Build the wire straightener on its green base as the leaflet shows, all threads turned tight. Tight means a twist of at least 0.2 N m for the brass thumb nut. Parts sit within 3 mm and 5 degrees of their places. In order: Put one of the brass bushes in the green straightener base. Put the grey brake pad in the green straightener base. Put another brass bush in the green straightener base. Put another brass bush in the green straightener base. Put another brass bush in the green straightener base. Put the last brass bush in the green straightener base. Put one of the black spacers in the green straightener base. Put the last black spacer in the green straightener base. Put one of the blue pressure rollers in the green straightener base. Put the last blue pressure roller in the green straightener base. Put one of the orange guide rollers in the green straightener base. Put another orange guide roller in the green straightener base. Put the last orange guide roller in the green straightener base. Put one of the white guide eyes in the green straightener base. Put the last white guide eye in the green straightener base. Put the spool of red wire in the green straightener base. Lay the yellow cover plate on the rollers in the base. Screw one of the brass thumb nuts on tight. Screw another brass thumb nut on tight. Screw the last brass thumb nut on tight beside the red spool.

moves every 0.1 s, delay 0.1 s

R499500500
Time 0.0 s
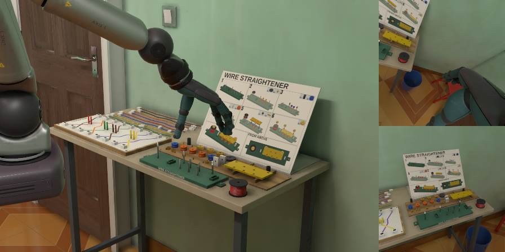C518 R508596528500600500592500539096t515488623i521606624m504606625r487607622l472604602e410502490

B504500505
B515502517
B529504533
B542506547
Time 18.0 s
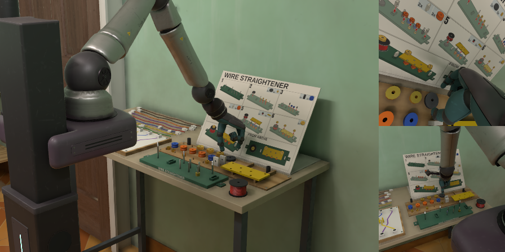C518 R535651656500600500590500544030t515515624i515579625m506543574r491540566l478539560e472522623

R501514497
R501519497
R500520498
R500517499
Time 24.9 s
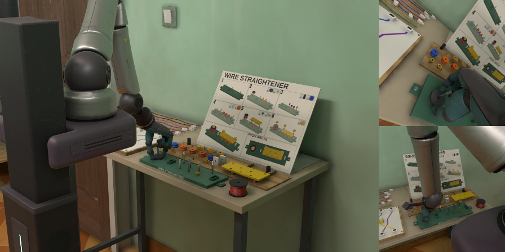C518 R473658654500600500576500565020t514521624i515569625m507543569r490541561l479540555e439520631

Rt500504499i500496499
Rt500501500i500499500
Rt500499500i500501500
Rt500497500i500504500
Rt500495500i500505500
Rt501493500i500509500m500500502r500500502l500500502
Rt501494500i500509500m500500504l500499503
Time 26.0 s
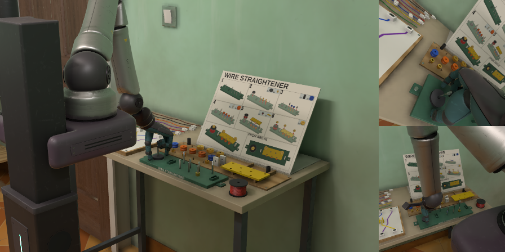C518 R473658654500600500576500565035t515513624i515582625m506543573r490541564l478539558e438519631

R500468499t500506500i500494500m500500498r500500499l501500499
R500462498t500501500i500496500m500500501r500500501l501500501
R500462498t500503500i500497500m499500500
R500467498t500498500i500501500m500500501
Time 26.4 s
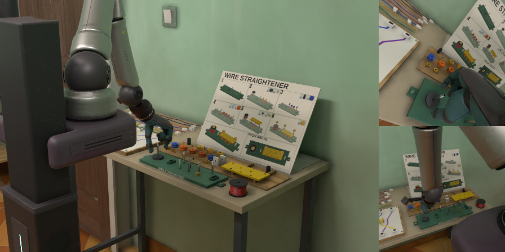C518 R473648654501600500576500565028t515517625i515578625m506543574r491541565l479539559e435510623

R500477499i500501500
hold
hold
hold
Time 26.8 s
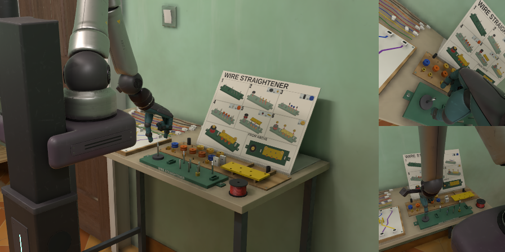C518 R473641654500600500576500565030t515516625i515578625m506543574r491541566l479539560e433506619

hold
R510502503501495500500t500506500i500494500
R520505507501489500500t500512500i500488500
R531509511500483501500t500512500i500488500
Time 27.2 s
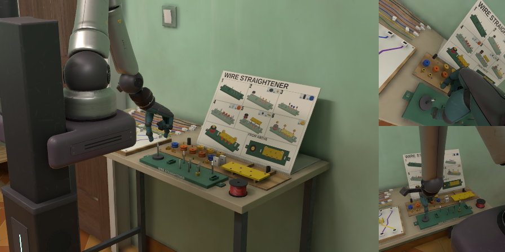C518 R476642656501600500571500570018t515523625i515570625m506543574r491541566l479539560e438506619

R538512514500479501500t500504499i500497499l500500499
R541515516500477500500t500503500i500497500l499500500
R541516516501476500500t500502499i500497499l500500499
R536517513501479500500t500503499i500495499m500500498r500500498l500500498
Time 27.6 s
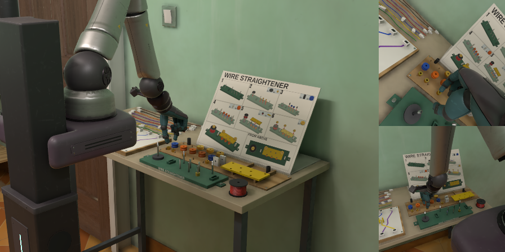C518 R489647661500600499552500585011t515528624i515565625m507543574r491541566l479539559e460510619

R530515510501483500500t500501500i500499500m500500501r499500500l501500500
R519511506t500502500i500499500m500500499r500500499l500500499
Rt500499501i500502501m500500501r500500501l500500501
R504502500501498500500t500502500i500498500m500500499r500500499l500500499
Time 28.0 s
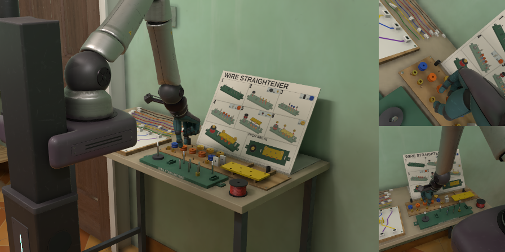C518 R495651664500600500542500591010t515529624i515565625m507543573r490541565l479539558e474514616

R501500499t500501500i500499500m500500501r500500501l500500501
Rt500499500i499500500
hold
R500500499i500501500
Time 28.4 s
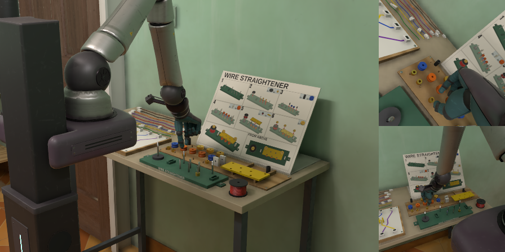C518 R495651664500600500541500591010t515528624i515565625m507543574r490541566l478539559e475515616

R499506499
R499513499
R499517499
R500518500
R500516499
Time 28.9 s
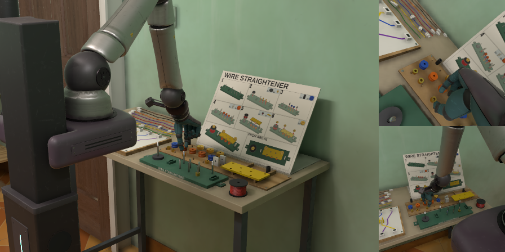C518 R495655664500600500541500591011t515528624i515565625m507543574r490541566l478539559e476519618

R500514499
hold
hold
hold
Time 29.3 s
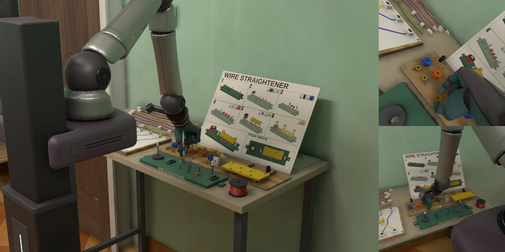C518 R495659664500600500541500591011t515528624i515565625m507543574r490541566l478539559e477522620

R500500498
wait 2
Rt500505500i500497500
hold
Ri500497500
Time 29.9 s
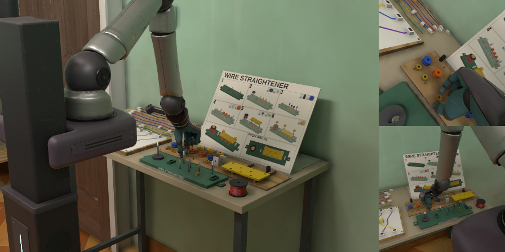C518 R495659664500600500541500591008t515530624i515564625m507543574r490541566l478539559e477522620

Rt500504500i500496500
Rt500504500
Ri500496500
Rt500499500i500498500
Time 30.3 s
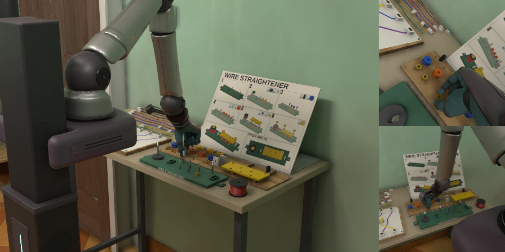C518 R495659664500600500541500591002t515534625i516560625m507543574r490541566l478539559e477522620

Rt500504499i500497499m500500499r500500499
R500499499m500500497r500500497l501501498
R500495499t500506499i500496499
R500490498m500500497r500500497l501500497
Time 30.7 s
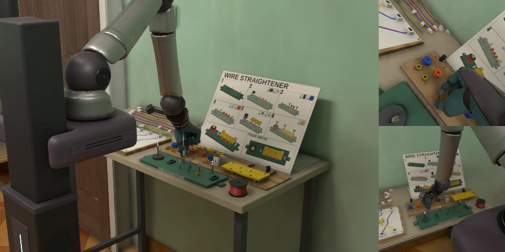C518 R495659664500600500541500591001t515535625i516559625m507543571r490541563l479540557e477522620

R499482494500501500500i501496499m500500497l500500498
R499475487500502500500r500501498
R497470472500506500500
R496469458500509500500
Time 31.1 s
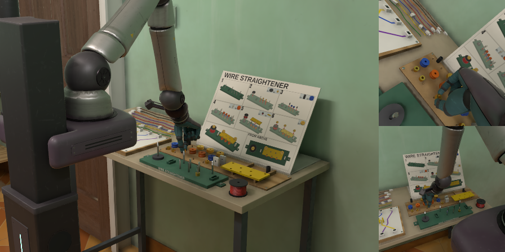C518 R495652660500600500543500590001t515535625i516559625m507543569r490541561l479540556e475515616

R495473446500512500500
R495479439500513501500
R495488438500514501500
R495496441500513500500
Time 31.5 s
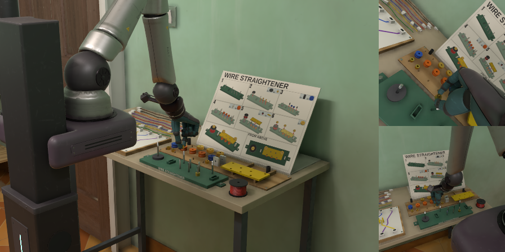C518 R493645643500600501555500583001t515535625i516559625m507543569r490541561l479540556e472507609

R496505454499510500500
R497510469499507500500
R498510483
hold
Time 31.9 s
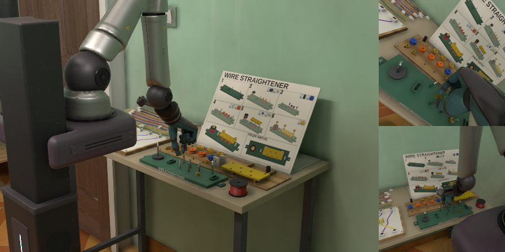C518 R492647631500600500563500578001t515535625i516559625m507543569r490541561l479540556e474508609

hold
Rt501504499i500496499l500500499
hold
hold
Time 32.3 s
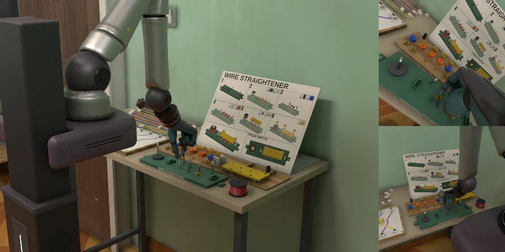C518 R492648630500600500563500577001t515535625i516560626m507543569r490541561l479540555e474509610

R500501498
R501502498
R501504498
R501506499
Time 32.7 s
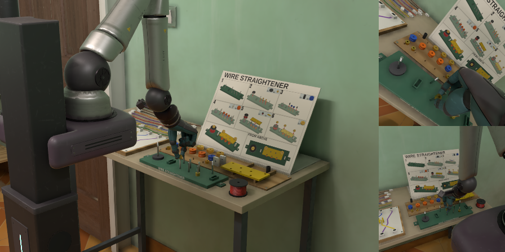C518 R492649630500600500563500577001t515535625i516560626m507543569r490542561l479540555e475510610

R500508499
R499510499
R499514499
R500517499
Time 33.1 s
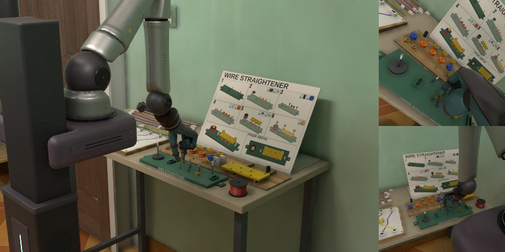C518 R492653630500600500563500577001t515535625i516560626m507543569r490542561l479540555e476513613

R500518498
R500516499
R500511498
hold
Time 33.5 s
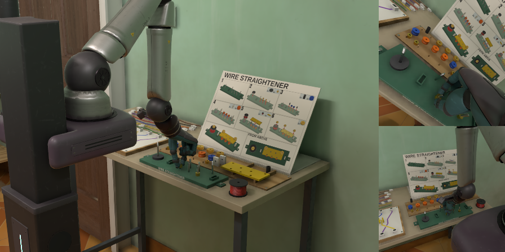C518 R492657630500600500563500578001t515535625i516560626m507543569r490542561l479540555e479518616

hold
R500500499
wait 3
Rt501503499i501497499
Rt500501500i500499500
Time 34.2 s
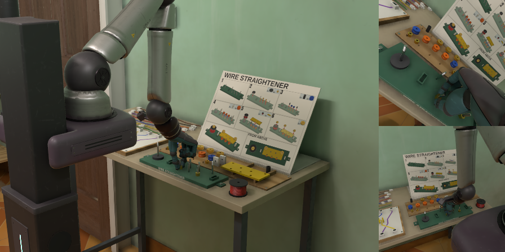C518 R492658630500600500563500577001t516535625i516559626m507543569r490542561l479540555e479519616

Rt500499500i500501500
Rt500497500i499503500
Rt500495500i499505500
Rt500494500i500506500m500500502r500500502l500500502
Rt500496500i500504500m500499503l501499502
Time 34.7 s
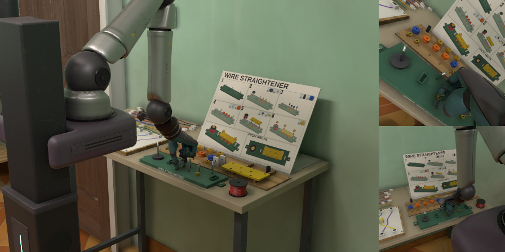C518 R492658630500600500563500577007t515531625i515563626m507543569r490542561l478540555e479519616

Rm500499503l501499503
R500499499m499500502r499500502l500500502
R500495499i500499500m499500502l500500502
R500490499m500501502r500500502
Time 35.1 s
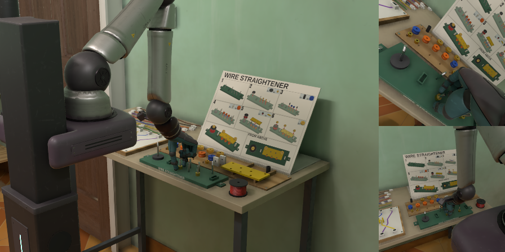C518 R492658630500600500563500577011t515528625i515566626m506543572r490541564l479539558e479519616

R501480500501501500500l500500501
R504471502501502500500m500501501r500499501l500500501
R512465507500505500500r500499501
R521464514500509500500
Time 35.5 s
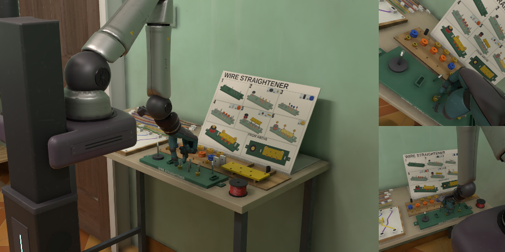C518 R493651631500600500564500577011t515528625i516565626m506543574r490541565l478539559e475511611

R533471523500514500500
R541482530500518500500
R546499533500521500500
R545512532500520500500
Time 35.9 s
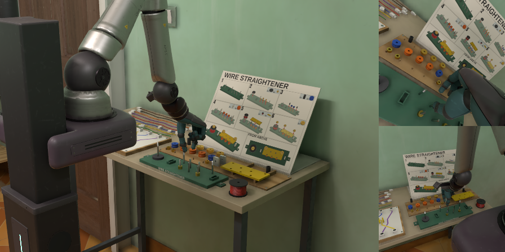C518 R504643638500600500575500566011t515528625i516565626m506544574r490540566l478539560e469506610

R535520525500516500500
R523521516500511499500
R512516508
hold
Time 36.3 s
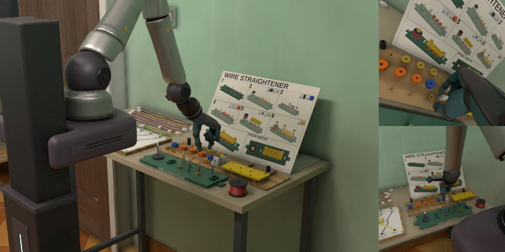C518 R514649646500600500585501552011t515528625i516565626m506544574r490540566l478539560e468514619

hold
hold
hold
R500506499
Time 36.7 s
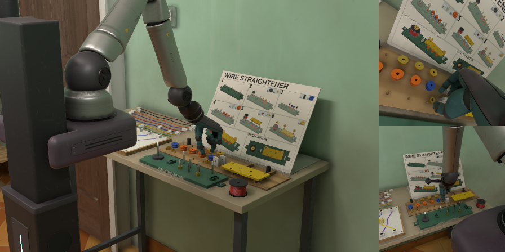C518 R515651647500600500586500551011t515528625i516565626m506544574r490540566l478539560e468515620

R500513499501500500500
R500518499
R500519498
R500516498
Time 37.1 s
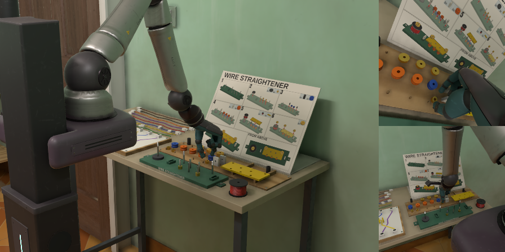C518 R515656647500600500586500551011t515528625i516565626m506544574r490540566l478539560e471519622

R500513498
R500508499
R500505499
hold
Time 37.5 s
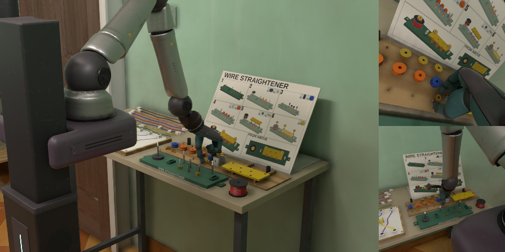C518 R515659647500600500586500551011t515528625i516565626m506544574r490540566l478539560e473522623

R500500499
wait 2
Rt500506500i500495500
hold
Rt499506500i500494500
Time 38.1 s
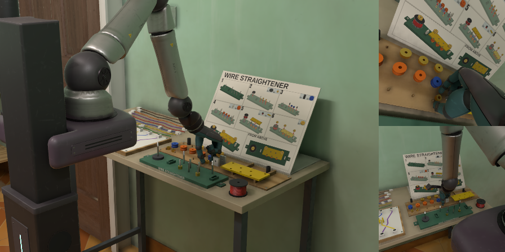C518 R515659647500600500586500551005t515532625i516561626m506544574r490540566l478539560e473522623

Rt500506500i501494500
Rt500506500i501494500
Rt500505498i500496498
Rt500505498i500495498m500500497r500500498l501501498
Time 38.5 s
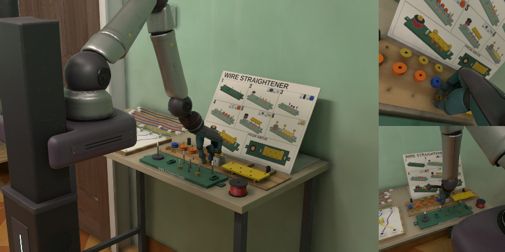C518 R515659647500600500586500551002t515534626i516559626m506544574r490540566l478539560e473522623

Rr500500497
R500497499t501505498m500500497r500500497l501500497
R500492499m500500497r500500497l500500498
R496485495500499500500
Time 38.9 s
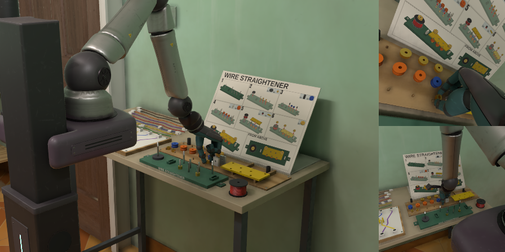C518 R515659647500600500586500551002t515534624i516559626m506544571r490540562l479539557e472522623

R488478487500498500500
R478474476500496500500
R467473465500494500500e490470478
R464478462500494500500
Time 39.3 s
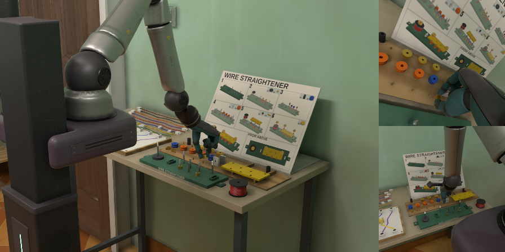C518 R510651641500600500584499554002t515534624i516559626m506544569r490540561l479540556e470514618

R468486465500494501500
R477493475
Rm500500499r500501499l500501499
R494499493
